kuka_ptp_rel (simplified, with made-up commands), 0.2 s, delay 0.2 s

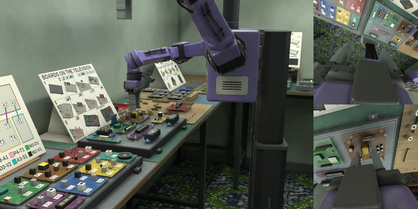R joints 76 54 95 116 -66 -106 107, 446 -186 894, 0 0 -100, -22 -98 0, 36. L joints 153 41 66 93 10 -139 102, 407 195 1287, 0 0 -100, 0 -100 0, 94. Torso joints 749. Base. Camera 133 1513 1275, 12 -97 -21, -99 -13 1

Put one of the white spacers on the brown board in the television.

R: PTP_REL {A1 -1.36, A2 9.34, A3 1.62, A4 2.07, A5 0.23, A6 0.85, A7 -7.77}
R: GRIP(27.9)
L: PTP_REL {A1 0.11, A2 -0.04, A3 -0.12, A4 -0.30, A5 0.26, A6 -0.29, A7 -0.03}
SET_torso({t1 -1.5})
